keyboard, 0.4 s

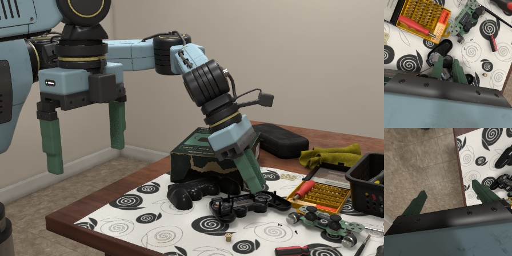R -147 192 567, 0 100 0, 53 0 85, 110. L 120 309 730, 46 87 -19, -37 0 -93, 23. Camera 364, 0 27 96, 100 0 0

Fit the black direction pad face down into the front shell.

L> d16 f11 w22 e1 x1
